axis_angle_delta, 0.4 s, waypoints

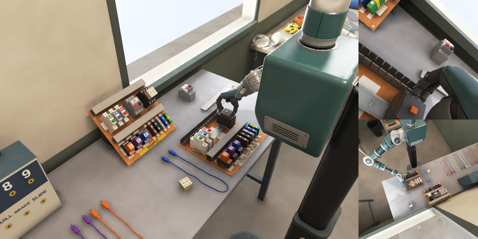R 406 -277 79, 2 0 -100, 100 3 2, 47, tips 15 15 124, 23 77 125, 6 77 125, -10 43 56, -22 42 51. Base. Camera -97 597 883, 51 -56 -65, -75 -66 -3

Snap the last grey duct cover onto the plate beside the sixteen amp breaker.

position: 4.2 -4.3 3.7; rotation: 0.92 -0.39 -0.05 0.1; gripper: 4.9; thumb: 0.0 0.0 0.0; index: 0.0 0.0 0.0; middle: 0.0 0.1 0.0; ring: 0.0 -0.2 0.5; little: 0.1 -0.2 0.5
base: -0.1 -0.1 0.0
